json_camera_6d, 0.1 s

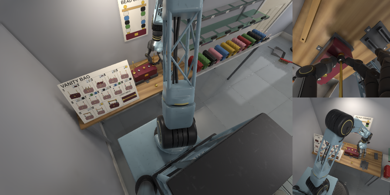R 58 -280 945, -6 64 77, 92 34 -21, 20, tips 0 -23 175, 30 95 176, 0 20 177, -30 94 176. Camera 799, 0 -51 -86
{"arm": {"position": [0.058, -0.280, 0.945], "rotation": [0.389, -0.690, 0.610, 0.919, 0.336, -0.206], "gripper": 0.020, "thumb": [0.000, -0.023, 0.175], "index": [0.030, 0.095, 0.176], "middle": [0.000, 0.020, 0.177], "ring": [-0.030, 0.094, 0.176]}}

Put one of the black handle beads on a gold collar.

{"arm": {"position": [0.058, -0.281, 0.943], "rotation": [0.389, -0.690, 0.610, 0.919, 0.336, -0.206], "gripper": 0.021, "thumb": [0.000, -0.023, 0.175], "index": [0.030, 0.095, 0.176], "middle": [0.000, 0.021, 0.177], "ring": [-0.030, 0.094, 0.176]}}
